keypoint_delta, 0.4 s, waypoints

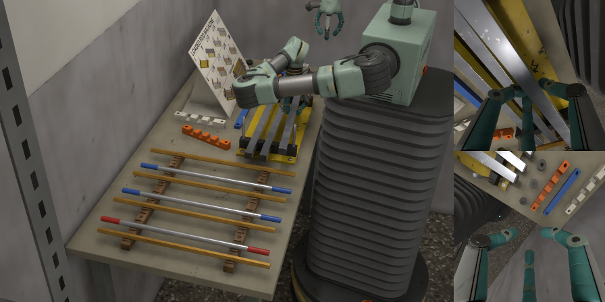R 389 885 2012, 0 100 0, 23 0 97, 45, tips 0 -30 147, 27 15 146, -26 16 147. L 228 1049 1705, 0 100 0, 96 0 -28, 15, tips 0 26 146, 3 -9 142, -8 -9 142. Base. Camera 1119, 0 58 81, 100 0 0

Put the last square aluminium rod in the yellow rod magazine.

R500500500501500505499500496t500499500i500500500m500500500 L494526504502499495512501495t500470484i478520477m522517481 B500500500
